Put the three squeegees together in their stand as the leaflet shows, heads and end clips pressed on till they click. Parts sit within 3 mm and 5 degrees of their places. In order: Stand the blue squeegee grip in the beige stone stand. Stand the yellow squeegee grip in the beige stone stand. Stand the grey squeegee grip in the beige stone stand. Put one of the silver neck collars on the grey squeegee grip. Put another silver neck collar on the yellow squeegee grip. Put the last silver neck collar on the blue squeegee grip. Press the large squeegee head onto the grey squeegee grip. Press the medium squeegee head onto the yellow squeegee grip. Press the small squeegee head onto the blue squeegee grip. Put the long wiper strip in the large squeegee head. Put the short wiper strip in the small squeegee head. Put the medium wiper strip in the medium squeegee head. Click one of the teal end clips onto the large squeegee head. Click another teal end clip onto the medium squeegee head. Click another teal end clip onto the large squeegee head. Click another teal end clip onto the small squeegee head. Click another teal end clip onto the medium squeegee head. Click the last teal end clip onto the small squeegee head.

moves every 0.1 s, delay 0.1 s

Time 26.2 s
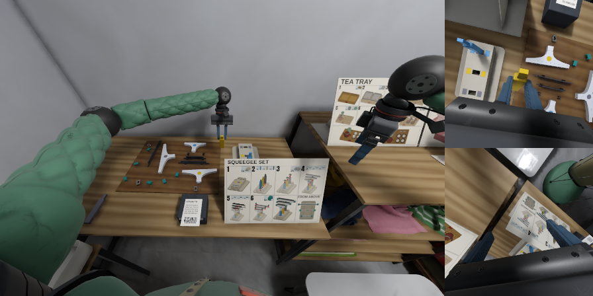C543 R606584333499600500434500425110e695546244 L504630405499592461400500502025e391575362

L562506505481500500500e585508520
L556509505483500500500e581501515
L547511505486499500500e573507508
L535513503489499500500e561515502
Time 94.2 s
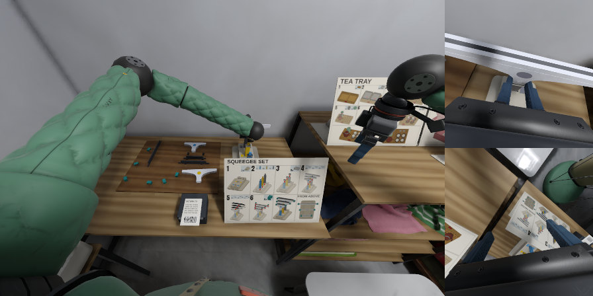C543 R606584333499600500434500425110e694545245 L539641427501570572600500498026e429539372

L498499499e505502501
Le505504501
hold
hold
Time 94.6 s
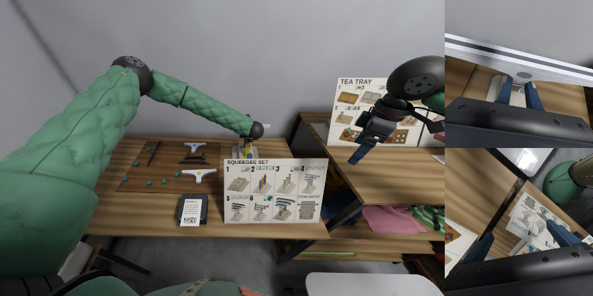C543 R606584333499600500434500425110e694545245 L539642427501570571600500498026e429539371

hold
L499500499500500500516
hold
hold
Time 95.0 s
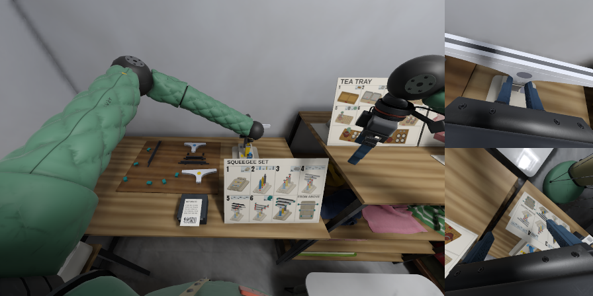C543 R606584333499600500434500425110e694545244 L539642427501570571600500498026e429539372

L499499499
hold
hold
L499497497
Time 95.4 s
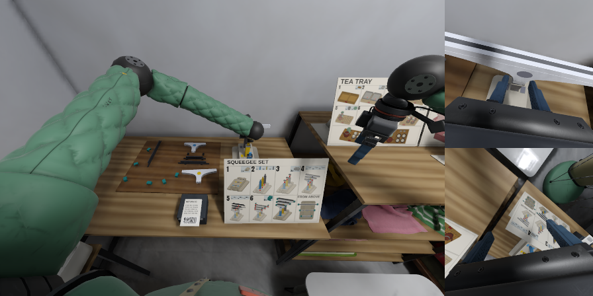C543 R606584333499600500434500425110e694545244 L539642427501571571600500498042e429539371

L499494495
L498490490499500499500e503497500
L497484484497500500500e500492499
L494478477493500500500e493485497
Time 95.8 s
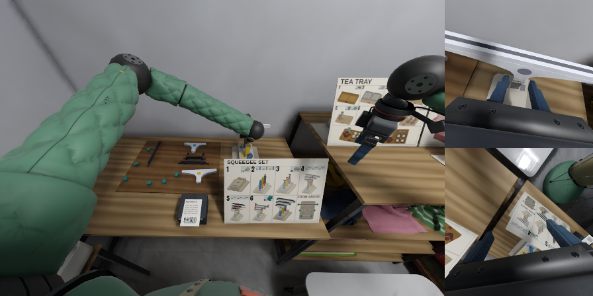C543 R606584333499600500434500425110e694545244 L538640425501571570600500498042e428538371

L488474469487499500500e483482495
L478475463481499500500e475485494
L468481457475499500500e464489492
L459492456472499500500e457498491
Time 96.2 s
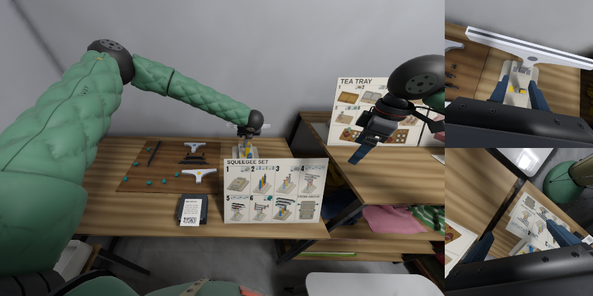C543 R606584333499600500434500425110e694545244 L532630410501585553600500499042e419529369

L453503458470499500500e454511491
L450512460469499500500e455520491
L447519462469498500500e455527490
L447523464469498500500e456532489
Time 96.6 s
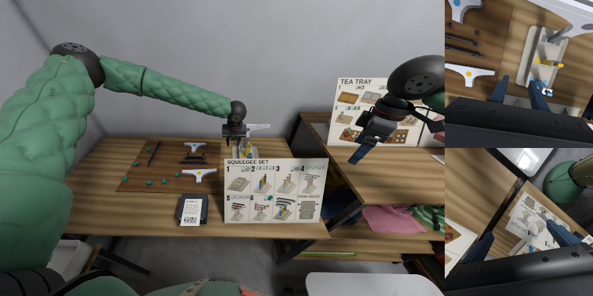C543 R606584333499600500434500425110e695545245 L513632393500599513600500501042e399530364

L447526466468499499500e461537489
L448528468468499499500
L449530470469498499500
L452532472470499499500
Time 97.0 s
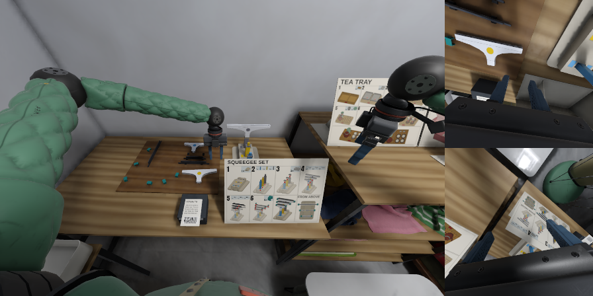C543 R606584333499600500434500425110e695545244 L491644379501595469600500503042e380544358

L454534474470499499500e484540492
L462532478474499499500
L471528484480499499500
L480522489486499500500
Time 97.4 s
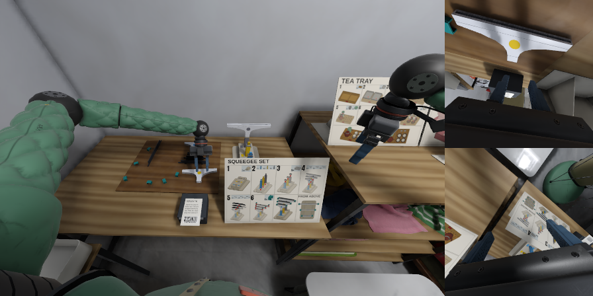C543 R607583333499600500434500425110e695545244 L474657369504575434600499505042e371559353

L489516494492500500500
L496508497496500500500
L498503498
hold
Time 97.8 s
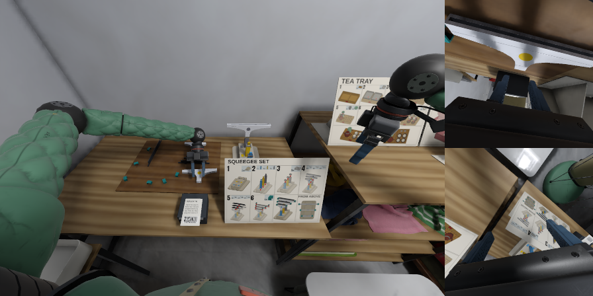C543 R607583333499600500434500425110e695545244 L470663367504567426600500505042e370566352

hold
L499501499
L498504498
L498508498
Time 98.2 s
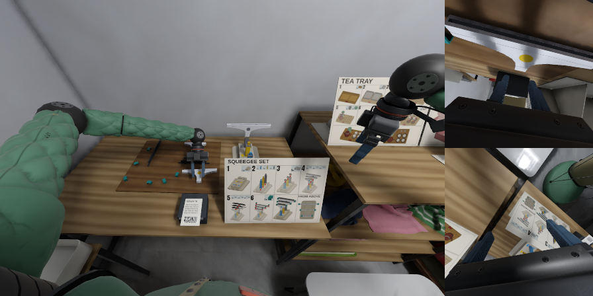C543 R607583333499600500434500425110e695545244 L470664367504567426600500505042e370567352

L498510498
L499512498
L499512499e509508504
L499509499e508504504
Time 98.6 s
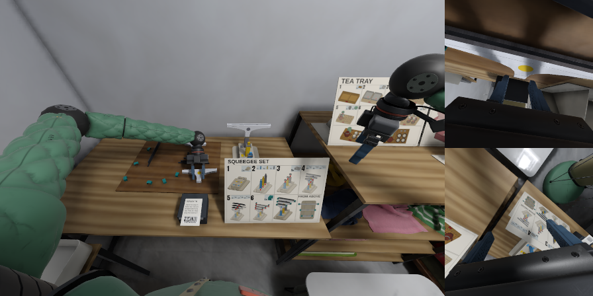C543 R607583333499600500434500425110e695545244 L469669367504567426600500505042e371569352

L499505500
hold
hold
hold
